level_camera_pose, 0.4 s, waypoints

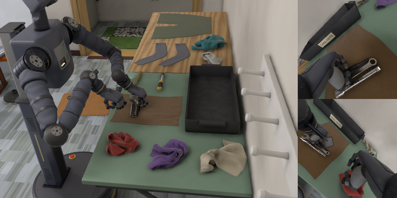R -213 896 1272, 0 100 0, 100 0 2, 9, tips 17 30 106, 18 64 108, 7 44 74, -10 40 66, -21 39 60. L -109 1013 1452, 0 100 1, -99 0 10, 2, tips 18 -34 107, 19 -56 108, 6 -45 63, -10 -43 56, -22 -41 51. Base. Camera 1019, -3 55 83, 100 6 0
R447724568500600500600500502009t500500500i500500500m500500500r500500500l500500500 L473753613500600501401500510002t500500500i500500500m500500500r500500500l500500500 B500500500

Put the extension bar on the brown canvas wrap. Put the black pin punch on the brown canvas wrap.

L473754613500600501400500510000t500498499i500503499
